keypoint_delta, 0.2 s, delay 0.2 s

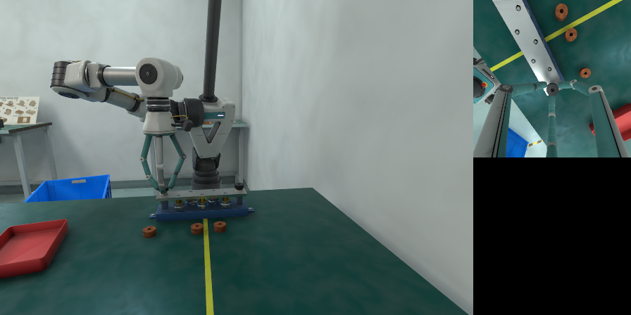R -198 242 660, 0 100 0, -75 0 -67, 26, tips 0 -19 199, 16 11 200, -17 9 199. Base. Camera 329, 0 24 97, 100 0 0

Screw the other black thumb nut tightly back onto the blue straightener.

R499500500453501520549501479t500498500i504501500m497502500 B500500500
